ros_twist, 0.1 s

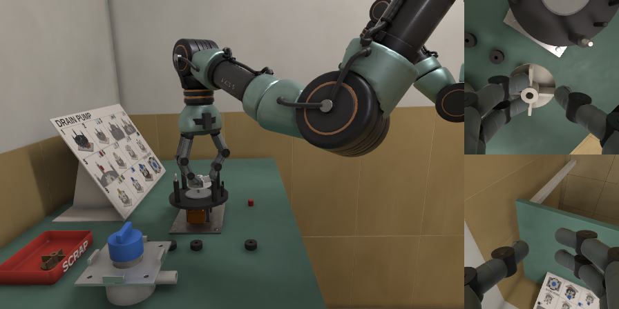R 506 -232 312, 54 0 -84, -68 58 -44, 24, tips 0 -21 145, 12 20 146, -12 20 146. L 493 352 151, 0 -1 -100, -28 -96 1, 22, tips 0 20 145, 12 -19 146, -12 -19 147. Base. Camera -8 730 349, 71 -66 -24, -68 -73 -3

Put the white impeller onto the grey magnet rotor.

right_twist: {linear: {x: 0.000, y: -0.004, z: -0.001}, angular: {x: 0.00, y: 0.00, z: 0.00}}
right_gripper: {position: 0.024}
right_thumb: {thumb_x: 0.000, thumb_y: 0.000, thumb_z: 0.000}
right_index: {index_x: 0.000, index_y: 0.000, index_z: 0.000}
right_middle: {middle_x: 0.000, middle_y: 0.000, middle_z: 0.000}
left_twist: {linear: {x: 0.204, y: -0.139, z: 0.015}, angular: {x: 0.00, y: 0.01, z: -1.14}}
left_gripper: {position: 0.007}
left_thumb: {thumb_x: 0.000, thumb_y: 0.000, thumb_z: 0.000}
left_index: {index_x: 0.000, index_y: 0.000, index_z: 0.000}
left_middle: {middle_x: 0.000, middle_y: 0.000, middle_z: 0.000}
cmd_vel: {linear: {x: 0.000, y: 0.000}, angular: {z: 0.00}}
